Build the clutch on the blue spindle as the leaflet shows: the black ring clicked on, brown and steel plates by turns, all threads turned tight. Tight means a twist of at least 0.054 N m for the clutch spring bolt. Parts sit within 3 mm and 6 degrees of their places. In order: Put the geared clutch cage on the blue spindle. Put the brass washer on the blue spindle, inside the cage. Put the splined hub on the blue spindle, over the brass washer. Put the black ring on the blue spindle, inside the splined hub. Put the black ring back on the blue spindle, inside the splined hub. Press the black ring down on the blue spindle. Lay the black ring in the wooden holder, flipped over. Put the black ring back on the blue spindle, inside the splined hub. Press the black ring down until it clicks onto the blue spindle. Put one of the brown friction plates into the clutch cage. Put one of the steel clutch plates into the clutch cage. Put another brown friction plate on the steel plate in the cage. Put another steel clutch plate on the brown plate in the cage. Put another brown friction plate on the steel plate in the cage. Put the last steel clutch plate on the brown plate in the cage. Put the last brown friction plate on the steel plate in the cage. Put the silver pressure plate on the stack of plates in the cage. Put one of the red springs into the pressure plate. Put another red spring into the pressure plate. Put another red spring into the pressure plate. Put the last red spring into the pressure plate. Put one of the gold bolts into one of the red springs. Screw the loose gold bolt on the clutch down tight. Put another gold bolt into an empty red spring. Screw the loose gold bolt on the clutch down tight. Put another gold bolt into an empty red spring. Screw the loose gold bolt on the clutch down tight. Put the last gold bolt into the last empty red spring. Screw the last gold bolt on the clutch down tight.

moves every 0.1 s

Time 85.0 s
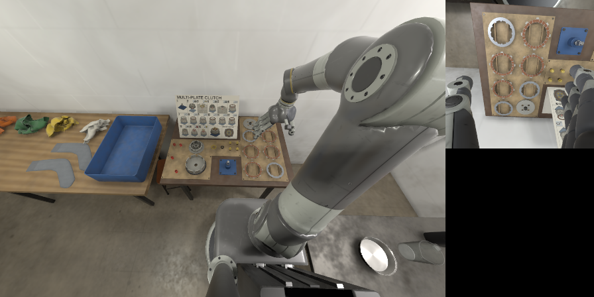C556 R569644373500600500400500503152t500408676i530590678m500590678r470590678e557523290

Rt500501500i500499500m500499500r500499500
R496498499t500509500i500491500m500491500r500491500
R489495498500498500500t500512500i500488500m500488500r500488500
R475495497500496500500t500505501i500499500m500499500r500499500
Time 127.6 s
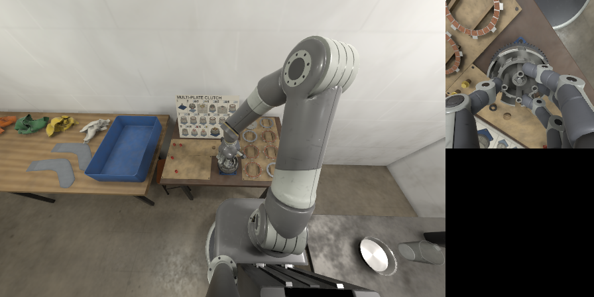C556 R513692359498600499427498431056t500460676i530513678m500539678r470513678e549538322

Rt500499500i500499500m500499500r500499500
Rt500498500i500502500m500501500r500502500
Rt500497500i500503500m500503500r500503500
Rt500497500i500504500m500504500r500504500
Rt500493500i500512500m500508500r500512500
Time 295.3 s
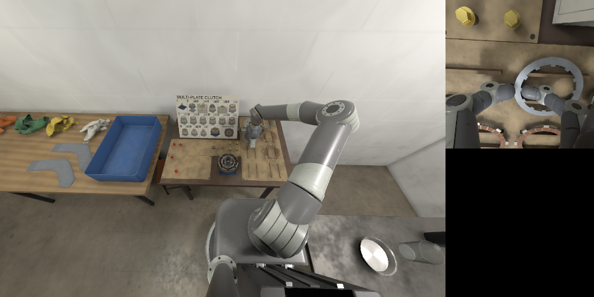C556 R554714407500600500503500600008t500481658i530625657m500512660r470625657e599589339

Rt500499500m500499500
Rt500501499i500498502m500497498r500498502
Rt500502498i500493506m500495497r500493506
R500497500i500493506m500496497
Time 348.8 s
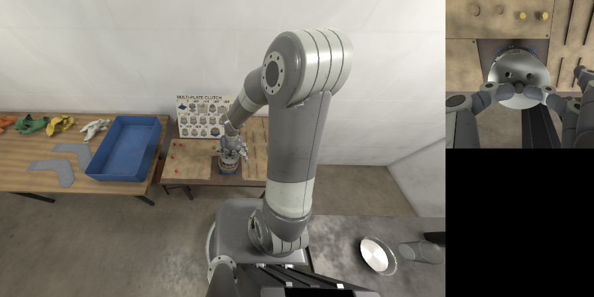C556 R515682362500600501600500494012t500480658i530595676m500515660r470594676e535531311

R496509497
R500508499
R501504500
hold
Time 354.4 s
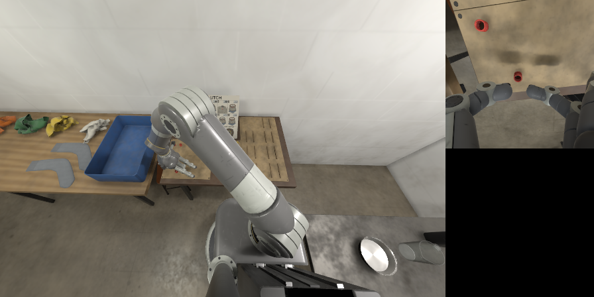C556 R432704350501600500598499480021t500476658i530617664m500521661r470624657e485559315

hold
hold
Ri500506495
hold
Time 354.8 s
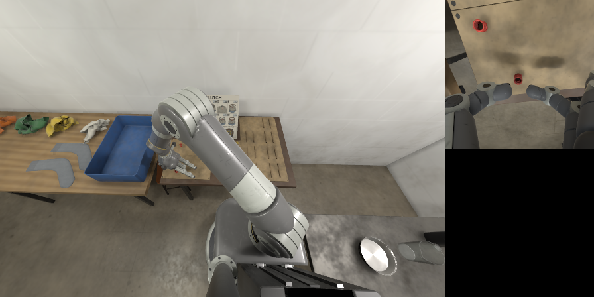C556 R432705351500600500598500480021t500476658i530616665m500521661r470624657e484560316

R500503500
R500508500i500505496
R500512500i500505496
R500513500i500505496
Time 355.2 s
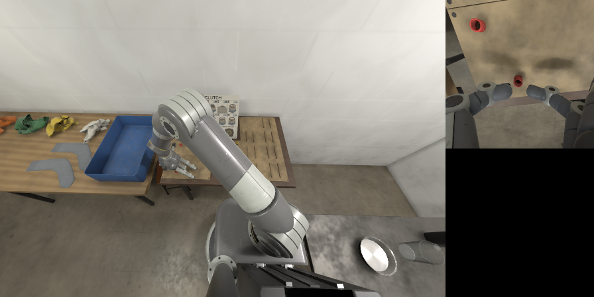C556 R432708351500600500598500480021t500476658i530620661m500521661r470624657e483562317

R500510500i500504496
R500506500
R500503500
hold
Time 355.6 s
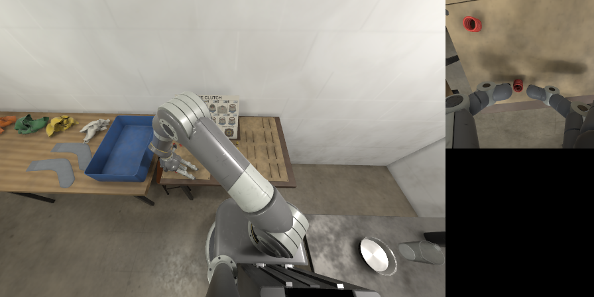C556 R432712351500600500598500480021t500476658i530624657m500521661r470624657e482564317

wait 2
Rt500505500m500494500
hold
Rt500505500
Rt500504500m500494499
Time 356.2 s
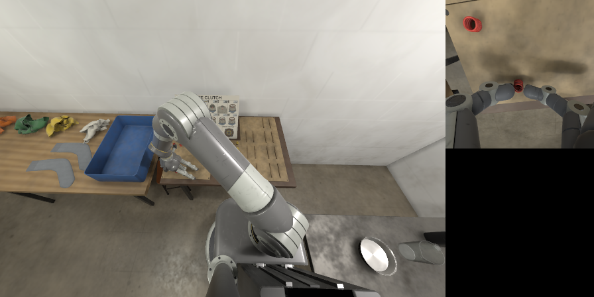C556 R432712351500600500598500480012t500481658i530624657m500515661r470624657e482564317

Rt500503500m500494500
Rt500499500m500499500
Rt500501498i500498502m500497497r500498502
R500501500t500502497i500493506m500495496r500493506
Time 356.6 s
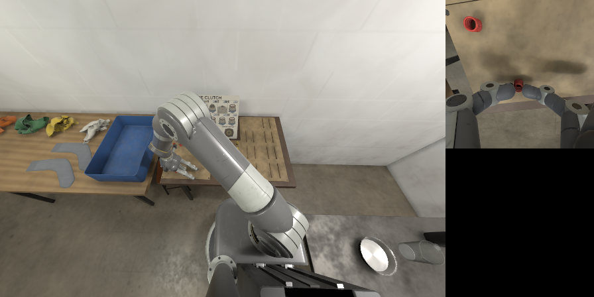C556 R432712351500600500598500480010t500481658i530624657m500514661r470624657e482564317

R500497500i500493506
R501489500t500504498i500492506r500492506
R507477500500501500500i500492506m500495498r500492506
R516464501500503500500i500492506r500492506e522472494
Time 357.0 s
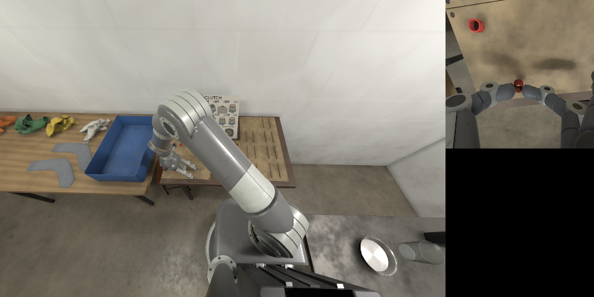C556 R433707350500600500598500479010t500481658i530615665m500514660r470615665e484560316

R529455502500506500500i500492505r500492505
R544451503499508500500i500492505r500493505
R554456503499511500500i500493504m500494497r500494503
R561465504499513499500i500493504r500495503
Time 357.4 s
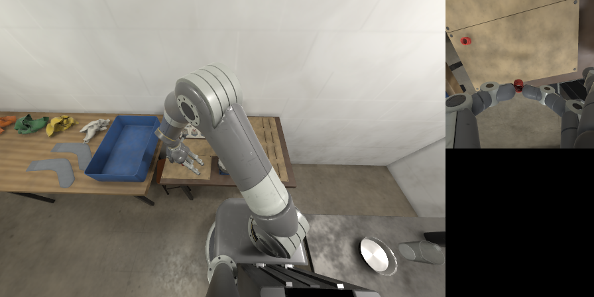C556 R450687352499600501595501467010t500481658i530606671m500514660r470606671e500542310

R564477504499516499500
R564490504499519499500r500496502
R565498504500519499500
R564500504500517499500e528489497
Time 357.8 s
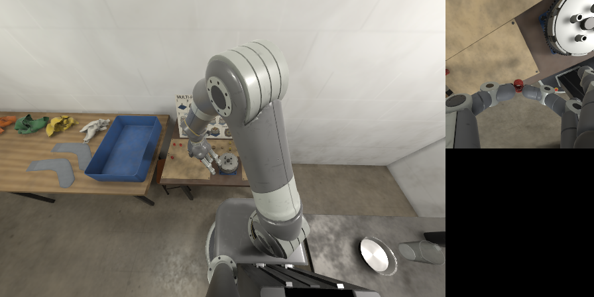C556 R479680353499600501583501444010t500481658i530601673m500514660r470601673e515533305

R562500503499515499500
R558500504499512499500
R547501503500509499500
R533503502500506499500
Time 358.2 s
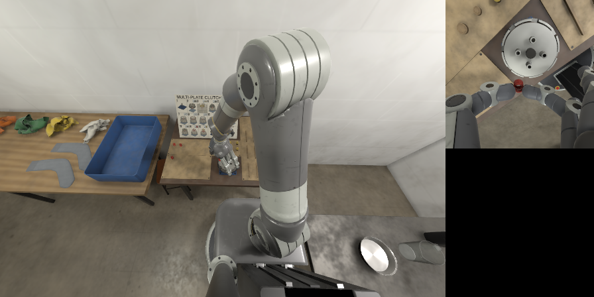C556 R503681355499600500570500429010t500481658i530601673m500514660r470600674e525529304

R520505501500503499500
R508509501
R502509500
hold
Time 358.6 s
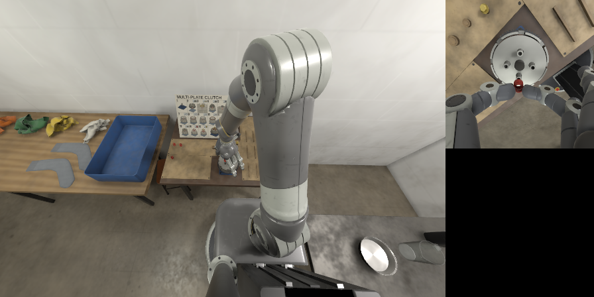C556 R509684355500600500568500427010t500481658i530601673m500514660r470600674e526530306

hold
hold
R500506500
R501511500
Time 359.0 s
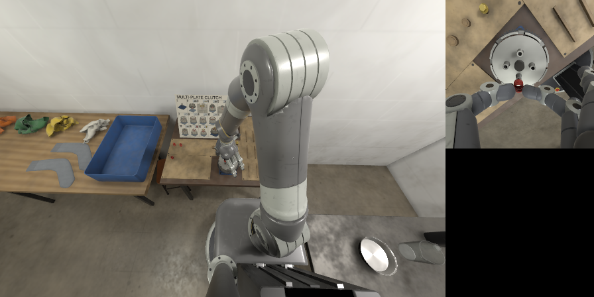C556 R509685355500600500568500427010t500481658i530601673m500514660r470600674e525531307

R501513500
R500512500
R500509500
R500506500
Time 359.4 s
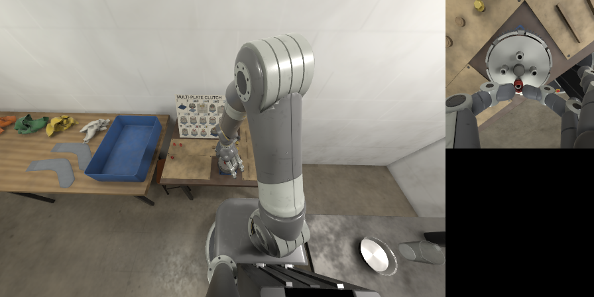C556 R509690355500600500568500427010t500481658i530601673m500514660r470600674e524533311

R500504500
R500503500
hold
hold
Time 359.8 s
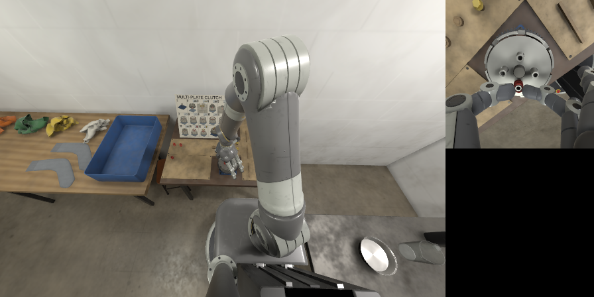C556 R509691355500600500568500427010t500481658i530601673m500514660r470600674e523534313

hold
Rt500502499m500497498
R501499500t500500499m500500501
R501498500t500498500m500502500
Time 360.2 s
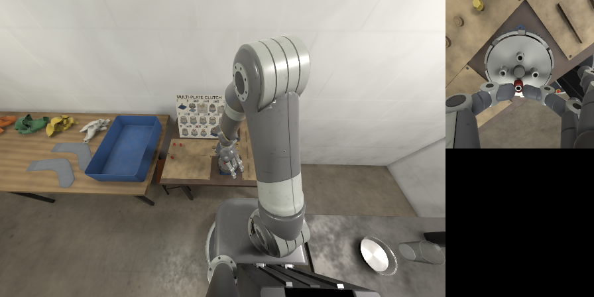C556 R509691355500600500568500427010t500481658i530601673m500514661r470600674e523534312

R500497500t500497500m500503500
R500493499t500497500i500503498m500505499r500503498
R499489500t500499500i500513492r500513492
R494488501500498500500i500516490r500516490
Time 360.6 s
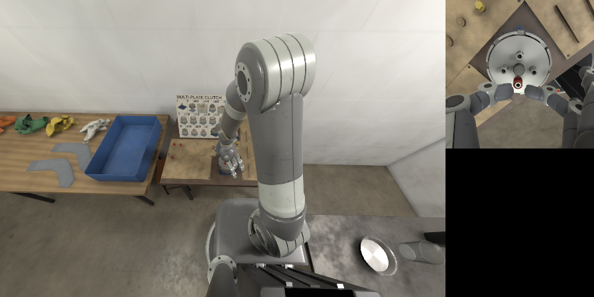C556 R509688355500600500568500427016t500478658i530605671m500518660r470604671e524532310

R486489503500496500500i500515490r500515490
R471494507500491500500i500512491r500512491
R458498510500486500500i500508493r500509493
R447500512500480500500i500505495e482511511
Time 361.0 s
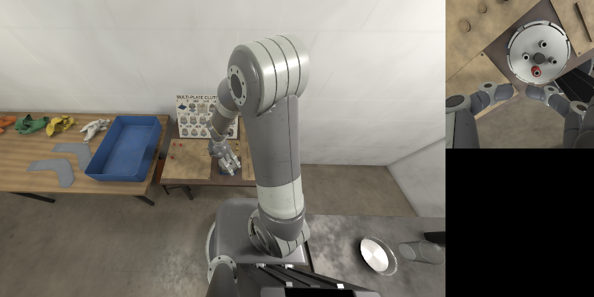C556 R497685358500600500578500437017t500479657i530622660m500519660r470622659e520533309

R440500514500476500500
R438500515500472501500i500502499
R437500515500468501500
R438500514500467501500
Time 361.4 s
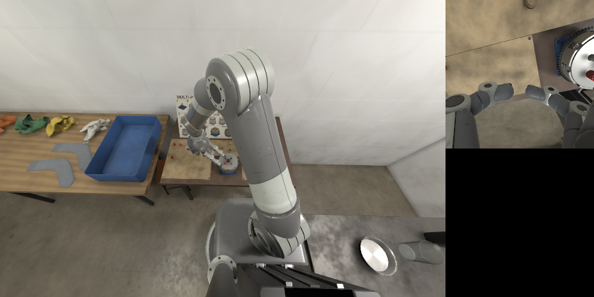C556 R470685364500600500597499475017t500479658i530625656m500519660r470624657e511541316

R438501514500468501500
R438502515501469501500
R438506514501471501500e476531518
R440516514501475501500e473539520
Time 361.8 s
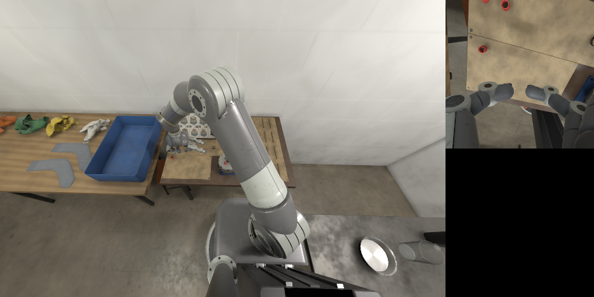C556 R442687371501600500597500523017t500479658i530624658m500519660r470624657e500553323

R445527513500480501500i500501499
R457535510500486501500r500500499
R471536507501491501500
R485528504501495501500r500501499
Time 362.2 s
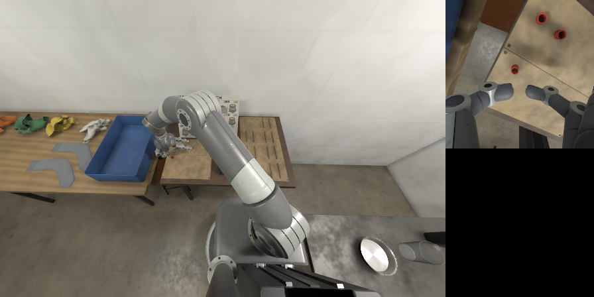C556 R423700375501600499589499546017t500479658i530623658m500519660r470622660e487573330

R495517501r500503497
R500508500r500503497
Rr500505496
Rr500503497
